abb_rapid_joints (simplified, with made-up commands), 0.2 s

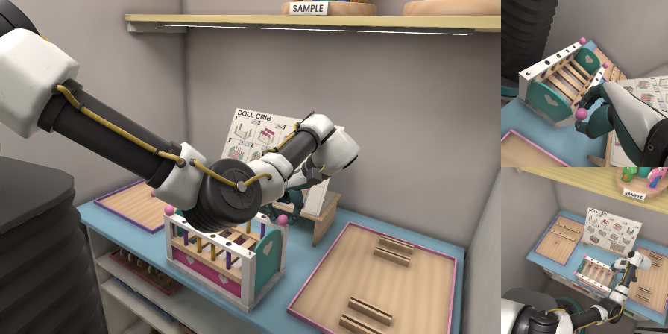R joints 27 44 71 77 -104 -88, 426 -443 180, 0 1 -100, 11 99 1, 29, tips 14 25 124, 24 69 125, 6 69 125, -10 40 66, -22 39 60. Torso joints 440. Base. Camera -224 -593 601, 86 32 -40, 36 -93 3
MoveAbsJ [26.6,43.6,70.5,77.3,-103.7,-88.3], v10, fine, tool0;
g_MoveTo 29.4;
Set_thumb [14.4,24.6,124.1];
Set_index [23.7,68.9,125.2];
Set_middle [6.3,69.1,125.3];
Set_ring [-9.9,40.0,66.1];
Set_little [-21.5,38.9,59.7];
Set_torso [440.3];
Set_base [0.0,0.0,0.0];

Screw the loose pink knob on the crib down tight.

MoveAbsJ [26.3,43.8,70.9,77.4,-103.3,-87.9], v10, fine, tool0;
g_MoveTo 28.3;
Set_thumb [15.0,26.6,124.1];
Set_index [23.7,66.4,125.2];
Set_middle [6.3,66.6,125.2];
Set_ring [-10.0,40.0,66.1];
Set_little [-21.3,38.9,59.8];
Set_base [0.0,0.1,0.0];
